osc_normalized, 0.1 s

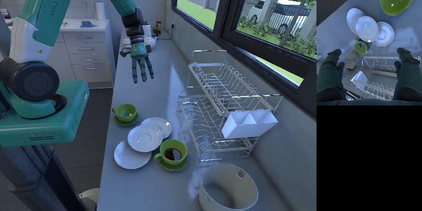R 407 186 289, 15 -46 -88, 33 86 -39, 126, tips 18 -74 147, 18 74 147, -18 74 147, -18 -74 147. Camera 364 -480 648, 13 78 -61, 99 -14 4

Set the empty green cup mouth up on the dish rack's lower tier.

[-0.027, 0.021, -0.081, -0.041, -0.099, -0.011, -1.00, 0.000, 0.000, 0.000, 0.000, 0.000, 0.000, 0.000, 0.000, 0.000, 0.000, 0.000, 0.000]
